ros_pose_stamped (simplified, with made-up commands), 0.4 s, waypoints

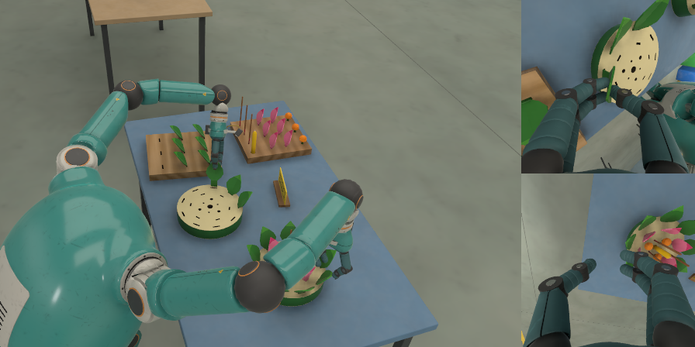R 458 -401 1027, 0 -1 -100, 0 100 -1, 34, tips 0 -26 146, 12 25 147, -12 25 147. L 547 222 873, -34 -41 -85, -56 -64 53, 0, tips 0 8 144, 12 -6 146, -12 -6 146. Base. Camera -245 -919 2024, 50 57 -65, 79 -61 8
right_pose: {position: {x: 0.4583, y: -0.4013, z: 1.0272}, orientation: {x: -0.001, y: -1.000, z: 0.003, w: 0.001}}
right_gripper: {position: 0.0338}
right_thumb: {thumb_x: 0.0000, thumb_y: -0.0260, thumb_z: 0.1457}
right_index: {index_x: 0.0115, index_y: 0.0249, index_z: 0.1467}
right_middle: {middle_x: -0.0115, middle_y: 0.0249, middle_z: 0.1467}
left_pose: {position: {x: 0.5465, y: 0.2218, z: 0.8734}, orientation: {x: 0.901, y: -0.335, z: -0.090, w: 0.261}}
left_gripper: {position: 0.0000}
left_thumb: {thumb_x: 0.0000, thumb_y: 0.0082, thumb_z: 0.1443}
left_index: {index_x: 0.0115, index_y: -0.0059, index_z: 0.1459}
left_middle: {middle_x: -0.0115, middle_y: -0.0061, middle_z: 0.1459}
base: {forward: 0.0000, left: 0.0000, turn_left: 0.000}

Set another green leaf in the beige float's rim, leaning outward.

right_pose: {position: {x: 0.4582, y: -0.4013, z: 1.0273}, orientation: {x: -0.001, y: -1.000, z: 0.003, w: 0.001}}
right_gripper: {position: 0.0335}
right_thumb: {thumb_x: 0.0000, thumb_y: -0.0259, thumb_z: 0.1458}
right_index: {index_x: 0.0115, index_y: 0.0247, index_z: 0.1467}
right_middle: {middle_x: -0.0115, middle_y: 0.0247, middle_z: 0.1467}
left_pose: {position: {x: 0.5464, y: 0.2208, z: 0.8608}, orientation: {x: 0.901, y: -0.334, z: -0.090, w: 0.261}}
left_gripper: {position: 0.0001}
left_thumb: {thumb_x: 0.0000, thumb_y: 0.0000, thumb_z: 0.1406}
left_index: {index_x: 0.0115, index_y: 0.0004, index_z: 0.1430}
left_middle: {middle_x: -0.0115, middle_y: 0.0000, middle_z: 0.1430}
base: {forward: 0.0000, left: -0.0002, turn_left: 0.000}
